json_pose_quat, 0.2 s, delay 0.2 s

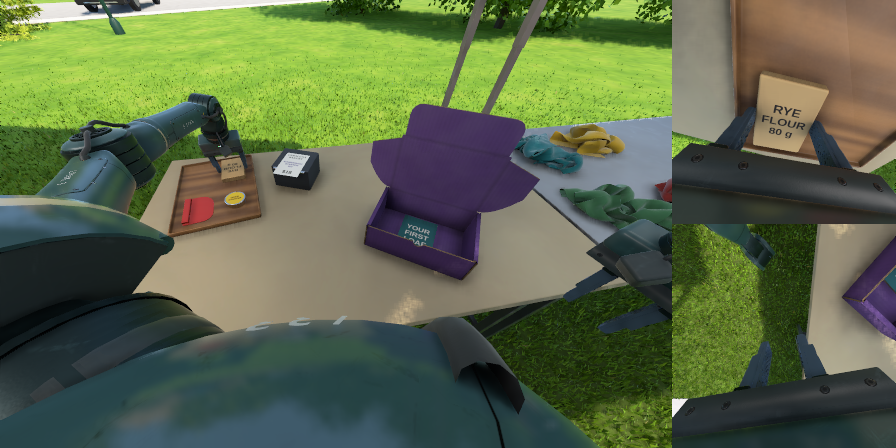R 359 -234 163, 0 0 -100, 65 76 0, 36. L 528 632 30, 15 15 -98, -70 71 0, 74. Base. Head 26 49. Camera 100 34 470, 59 29 -75, 44 -90 0
{"right": {"position": [0.359, -0.234, 0.163], "rotation": [0.002, -0.346, -0.938, -0.001], "gripper": 0.036}, "left": {"position": [0.528, 0.632, 0.030], "rotation": [0.098, -0.375, 0.921, 0.042], "gripper": 0.074}, "base": [0.000, 0.000, 0.000], "head": [0.451, 0.850]}

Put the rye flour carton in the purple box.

{"right": {"position": [0.358, -0.234, 0.163]}, "left": {"position": [0.528, 0.622, 0.103], "rotation": [0.100, -0.369, 0.923, 0.041], "gripper": 0.071}}
